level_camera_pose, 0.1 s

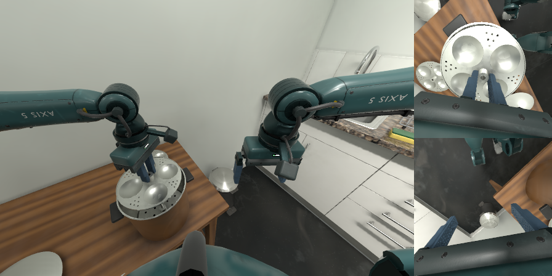R 136 301 218, -1 100 1, -100 -1 -3, 110. L -165 318 244, -1 100 -2, -23 -2 -97, 21. Base. Camera 551, 0 62 79, 100 0 0
R534575305499600501400499497110 L459579311499600498477498403021 B500500500

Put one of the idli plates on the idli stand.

L459581311500600499477499403000
